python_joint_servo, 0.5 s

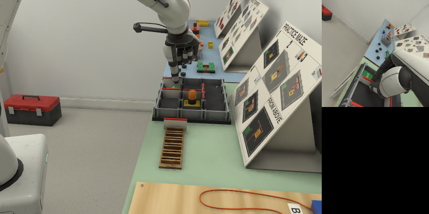R joints -21 21 98 35 43 -90, 617 339 64, 8 4 -100, 39 92 7, 0, tips 21 58 176, 23 78 178, 9 64 89, -15 60 80, -31 59 73. Torso joints 377. Camera 297 -704 442, 23 88 -41, 97 -24 1
arm.servo_j([-0.373, 0.365, 1.717, 0.612, 0.752, -1.564])
arm.gripper.move(0.000)
arm.move_thumb(0.021, 0.058, 0.176)
arm.move_index(0.023, 0.078, 0.178)
arm.move_middle(0.009, 0.064, 0.089)
arm.move_ring(-0.015, 0.060, 0.080)
arm.move_little(-0.031, 0.059, 0.073)
torso.move(0.377)

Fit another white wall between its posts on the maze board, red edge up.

arm.servo_j([-0.356, 0.419, 1.685, 0.627, 0.796, -1.586])
arm.move_thumb(0.023, 0.075, 0.170)
arm.move_index(0.026, 0.061, 0.171)
arm.move_little(-0.030, 0.059, 0.073)
